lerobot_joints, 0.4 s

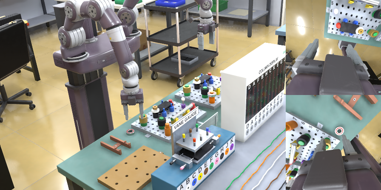R joints 2 33 38 89 -1 20 47, 435 -201 90, 0 -1 -100, -74 -67 1, 56. L joints 34 29 17 95 0 40 -35, 403 423 216, 0 0 -100, 0 -100 0, 94. Torso joints 829. Base. Camera 1440 -1142 892, -63 63 -46, 74 67 -10
{"right_j1.pos": 1.9, "right_j2.pos": 32.7, "right_j3.pos": 38.2, "right_j4.pos": 88.6, "right_j5.pos": -0.8, "right_j6.pos": 20.5, "right_j7.pos": 46.7, "right_grip.pos": 59, "left_j1.pos": 34.4, "left_j2.pos": 29.1, "left_j3.pos": 16.9, "left_j4.pos": 94.6, "left_j5.pos": 0.1, "left_j6.pos": 39.6, "left_j7.pos": -34.5, "left_grip.pos": 100, "t1.pos": 829.4, "forward.pos": 0.0, "left.pos": 0.0, "turn_left.pos": 0.0}

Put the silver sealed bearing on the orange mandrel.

{"right_j1.pos": 5.0, "right_j2.pos": 37.4, "right_j3.pos": 41.8, "right_j4.pos": 87.6, "right_j5.pos": -1.6, "right_j6.pos": 13.4, "right_j7.pos": 57.0, "right_grip.pos": 59, "left_j1.pos": 34.4, "left_j2.pos": 29.1, "left_j3.pos": 16.9, "left_j4.pos": 94.6, "left_j5.pos": 0.1, "left_j6.pos": 39.5, "left_j7.pos": -34.4, "left_grip.pos": 100, "t1.pos": 829.5, "forward.pos": 0.2, "left.pos": -0.2, "turn_left.pos": 0.0}
